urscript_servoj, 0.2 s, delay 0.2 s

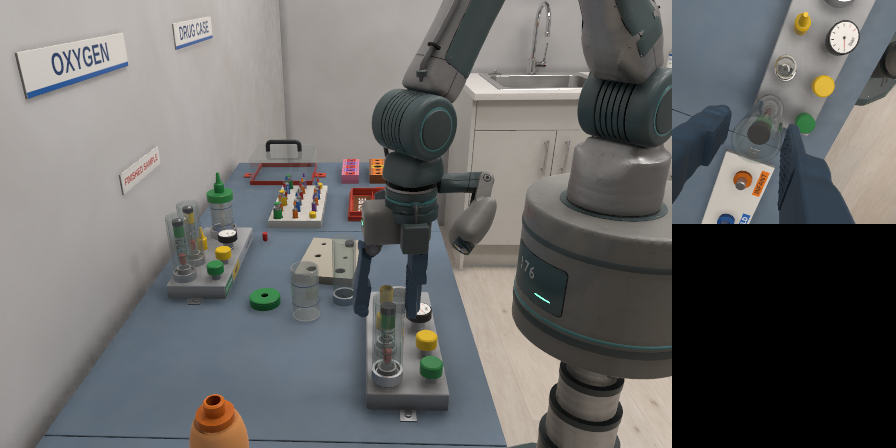R joints -20 30 116 0 33 -58, 481 167 153, 0 0 -100, -98 19 0, 52. Torso joints 239. Base. Camera 722 763 549, -22 -89 -40, -97 24 -2
servoj([-0.3564, 0.5316, 2.0291, -0.0051, 0.5786, -1.0169])
rq_move(107)
set_torso([0.239])
set_base([0.000, 0.000, 0.0000])

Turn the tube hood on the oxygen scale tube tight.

servoj([-0.3181, 0.5325, 2.0254, 0.0013, 0.5859, -1.8420])
rq_move(147)
set_base([0.000, 0.000, 0.0003])
